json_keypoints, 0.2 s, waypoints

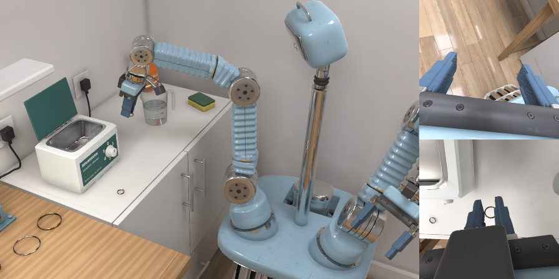R 179 -551 161, 5 -31 -95, -98 -19 1, 19. L 351 254 115, 61 -42 -68, -48 -87 11, 94. Camera 1245 274 921, -75 -37 -55, -45 89 0
{"right": {"points": [172.4, -514.3, 275.1, 198.2, -547.3, 160.9, 159.5, -554.7, 161.1]}, "left": {"points": [278.7, 304.3, 195.7, 323.9, 204.4, 120.8, 379.0, 303.4, 108.6]}}

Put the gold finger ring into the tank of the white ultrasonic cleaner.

{"right": {"points": [262.9, -565.6, 286.8, 288.6, -601.6, 174.2, 258.0, -609.5, 174.1]}, "left": {"points": [278.7, 304.7, 195.7, 323.9, 204.8, 120.7, 379.0, 303.9, 108.5]}}
